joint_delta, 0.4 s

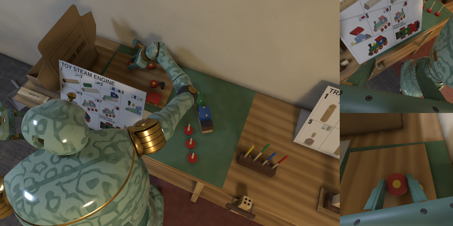R joints 54 50 -37 73 -106 73 -74, 634 -333 54, 43 58 -69, 80 -59 1, 43. L joints 78 70 -57 134 -86 76 -56, 370 144 218, -5 -71 -70, -100 7 0, 84. Torso joints 242. Base. Camera -233 -185 1131, 42 -18 -89, -40 -91 -1

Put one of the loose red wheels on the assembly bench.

R189623728695700320528490 B500500500
